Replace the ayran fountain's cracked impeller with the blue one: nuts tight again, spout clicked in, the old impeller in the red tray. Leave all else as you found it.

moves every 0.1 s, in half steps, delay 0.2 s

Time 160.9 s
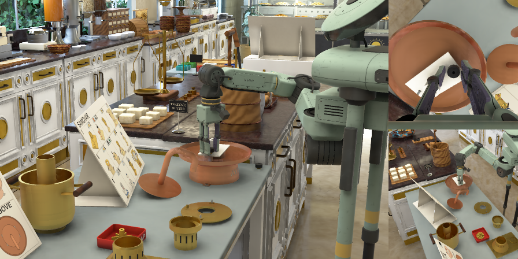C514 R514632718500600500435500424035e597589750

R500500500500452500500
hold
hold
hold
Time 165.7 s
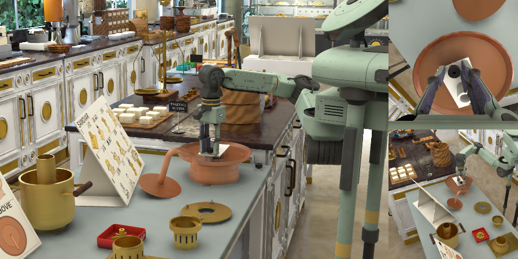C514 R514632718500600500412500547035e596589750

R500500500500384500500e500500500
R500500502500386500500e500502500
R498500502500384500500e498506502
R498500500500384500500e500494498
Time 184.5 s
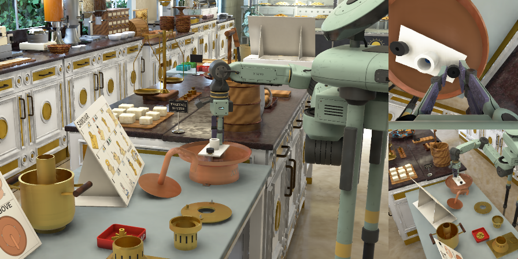C514 R522631745500600500509500600025e612580746

R502500500500618500500e500500500
R500500500500618500500e500500500
R500500500500620500500e502496498
R500500500500620500500e500506502
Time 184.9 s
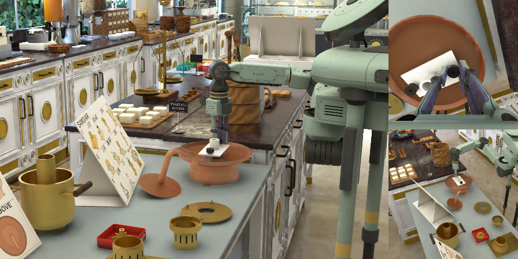C514 R522631745500600501589500545025e612581746

R502500500500618500500e502498500
R500500500500616502500e502502502
R500500500500616502500
R500500502500604502500e505478489
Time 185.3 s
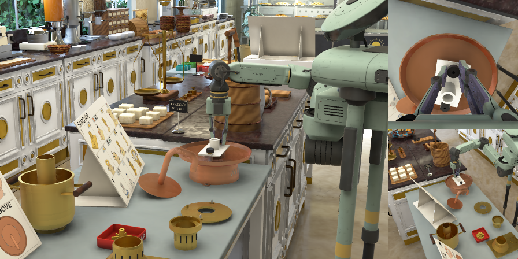C514 R522631745500600500595500469025e612581746

R500500502500586502510e503488494
R500500502500552502500
R500500500500520500500
R500500498500504500500
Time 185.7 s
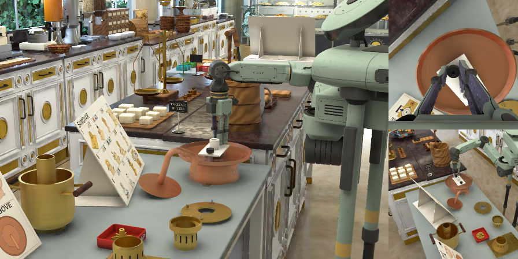C514 R522631745500600500549500413029e612578744

hold
hold
hold
hold
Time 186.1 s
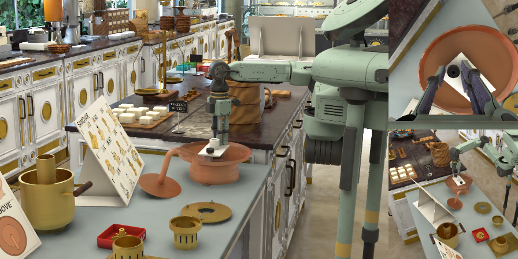C514 R522631745500600500548500412035e612577744

hold
R500500500500450500500e497524510
R500500500500400500500
R500500500500384500500
R500500500500386500500
R500500500502382500500e490546517
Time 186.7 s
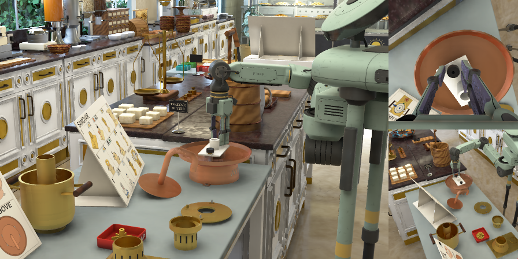C514 R522631745500600500588500453035e612584747

R500500498502382500500e493524509
R500502498500384498500e498500500
R500500500500382498500e500492498
R500500500500384500500e502500500
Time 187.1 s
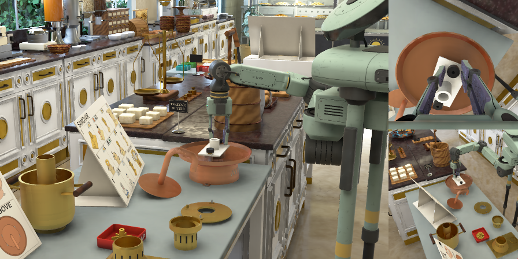C514 R522631745500600500595500530035e610589749

R502500500500380500500e502506502
R502500500500384500500e502496498
R500500500500382500500e500500500
R500500500500382500500e502496498
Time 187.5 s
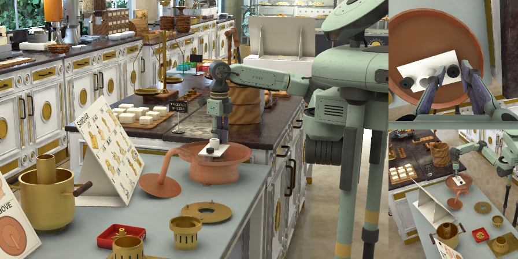C514 R523631745500600500537500593035e611589749

R500500500500382500500
R502500500500380500500e500500500
R500500500500384500500e500500500
R500500500500382498500e500492498
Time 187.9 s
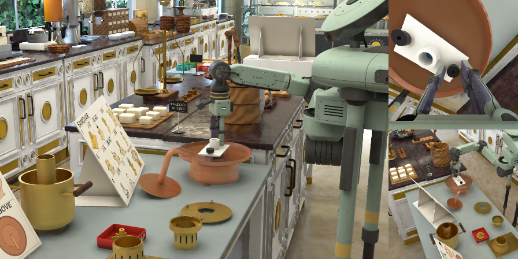C514 R523631745500600500450500587035e611590749

R500500500500382498500e498500500
R500500502500382500500e502494498
R500500502500382500500e502500500
R500498500500384500500e500504502
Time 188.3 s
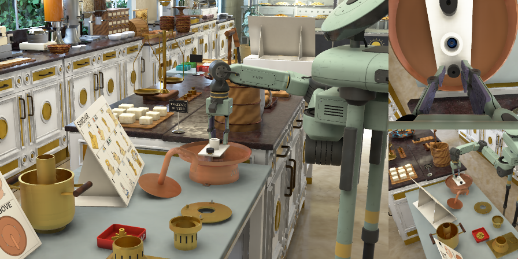C514 R523631745500600500401500514035e611589749

R500500500500384500500e500500500
R500500500500394500500
R500500500500414500465
R498502500500452500500
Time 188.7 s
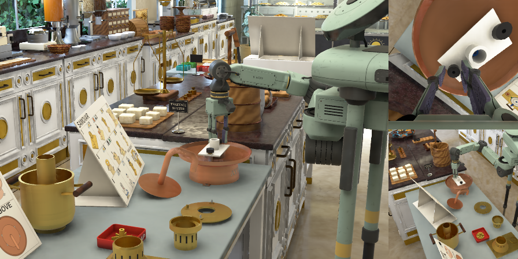C514 R523631745500600500426500433035e611590749

R500502502502494500500
R502500500500548500500
R502500500500592500500
R502500500500614500500e509456485
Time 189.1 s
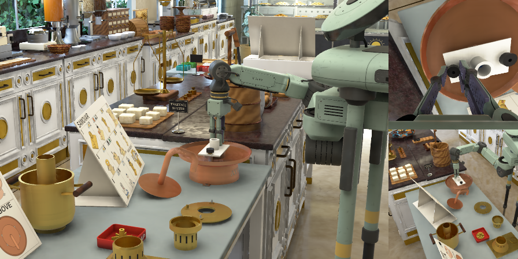C514 R522632745500600500444500417025e610591750

R502500500500618500500
R502500500500620500500
R502500500500620500500e503474490
R502500500500618500500e501486494
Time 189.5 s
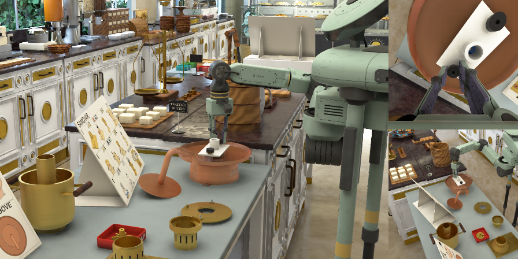C514 R523632745500600500401500487024e612582746

R502500500500620500500e502496498
R502500500500618500500e502496498
R500500500500618500500e500506502
R500500500500618500500e502498500
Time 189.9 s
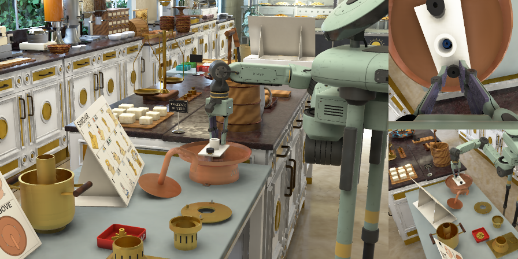C514 R522632745500600500429500570024e612580746

R500500500500618502500e502500500
R500500500500616502500e504496498
R500500500500618500500e500502500
R500500500500616500500e500500500
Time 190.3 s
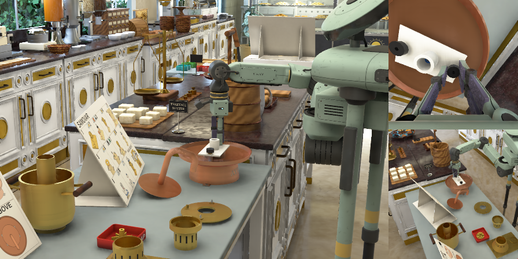C514 R522632745500600500510500599024e612580746

R500500500500618500500e500504502
R500500502500620500500e502498500
R500500502500618500500e500500500
R500500502500616500500e502496498
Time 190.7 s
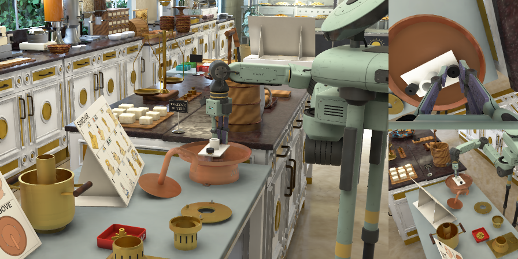C514 R522632745500600500584500554024e612580746

R500500502500620500500e500502500
R500500502500616500500e500506502
R500500502502616500500e500504502
R500500502502604500500
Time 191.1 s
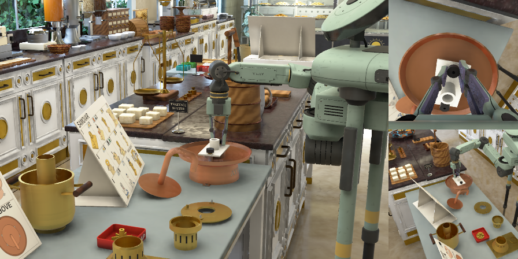C514 R522632745500600500595500469024e612581746

R502500502500586500510
R502500502500552500500
R500500502502512500500
R500500500502454500500e497522510
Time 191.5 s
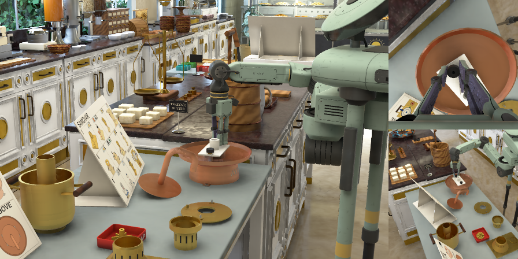C514 R522632745500600500551500414026e613577744

R500500498500406500500
R498500498500386500500
R498500498500382500500
R500500498500380500500
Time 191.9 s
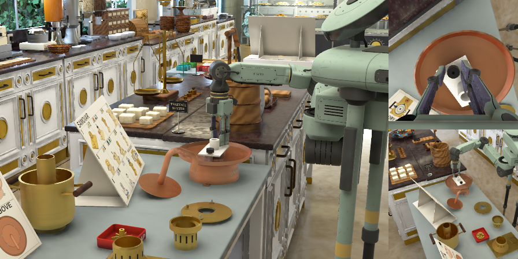C514 R522632745500600500582500443035e612584747

R500500500500382500500e495522509
R500500500500382498500e496510504
R500500498500384500500e496506502
R500500498500380500500e502496498
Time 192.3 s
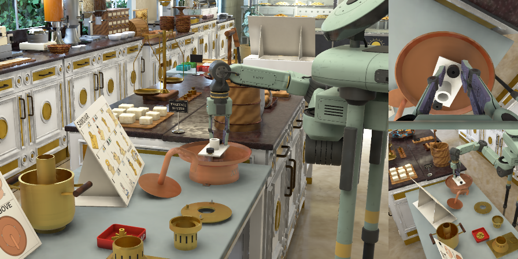C514 R522632745500600500592500539035e611589749

R502500500502384500500
R502500500500386500500e502500500
R500500500500382500500e500500500
R502500502500382500500e502494498
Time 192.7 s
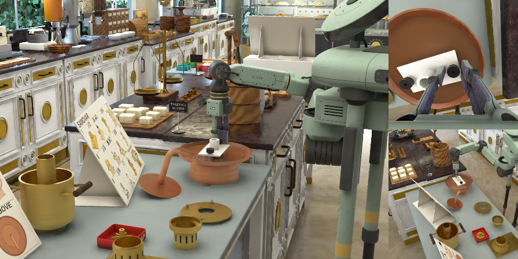C514 R522632744500600500536500593035e611589749

R500500500500382500500e500502500
R500500500500382500500e500494498
R500500500500380500500e500500500
R502498502500384500500e500504502
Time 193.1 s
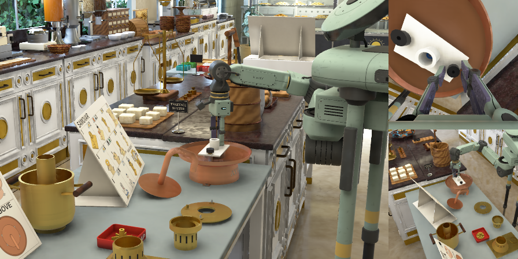C514 R523632745500600500450500586035e611589749

R500500500500384500500e500500500
R500500500500382500500e500496498
R500500500502382500500e500500500
R500500502502384500500e498506502
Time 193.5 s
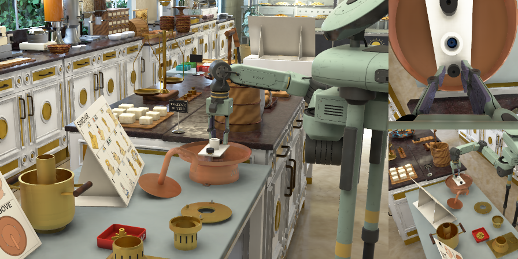C514 R523632745500600500401500514035e611589749

R500500500500384498500e500498500
R500500500500394498500e498500500
R500500500500414500465
R500502502500450500500
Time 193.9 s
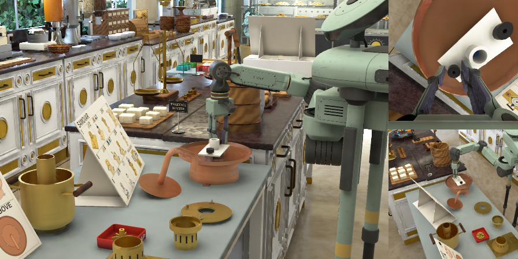C514 R523632745500600500426500433035e611589749

R498500502500486500500
hold
hold
hold
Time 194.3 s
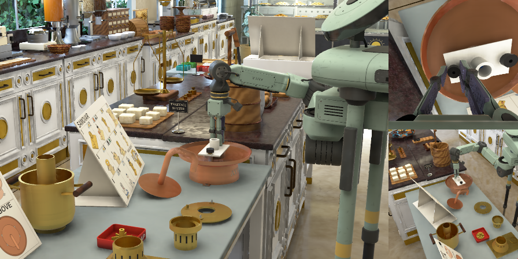C514 R522632745500600500450500414025e610592750

hold
R502500502500548500500
R502500500500598500500
R502500500500616500500
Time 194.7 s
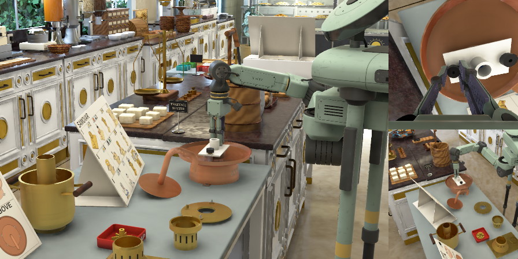C514 R523632745500600500445500416024e610590749

R502500500500618500500e510454483
R502500500500618500500
R502500500500620500500e503482492
R502500500500622500500e501488494
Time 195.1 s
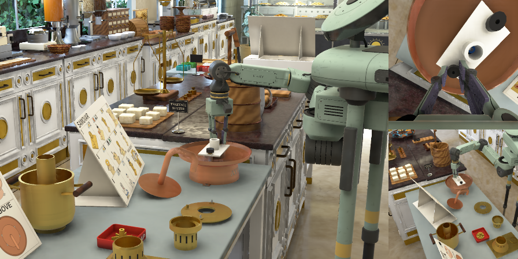C514 R523632745500600500401500486024e612582746

R502500500500622500500e500500500
R502500500500620500500e500500500
R500500500500620500500e500504502
R500500500500620500500e500496498
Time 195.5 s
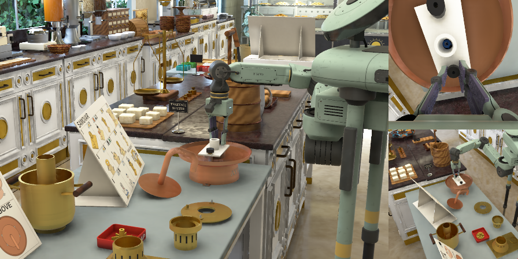C514 R522632745500600500428500569024e612581746

R500500500500620500500e500500500
R502500500500616500500e502496498
R500500500500618500500e500504502
R500500500500618500500e500504502
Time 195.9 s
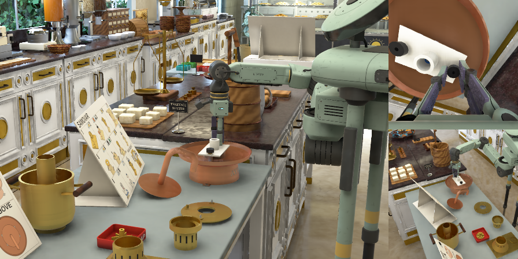C514 R522632745500600500521500598024e612580746

R500500500500618500500e500504502
R500500500500616500500e500500500
R500500502500618500500e502500500
R500500502500618500500e502500500
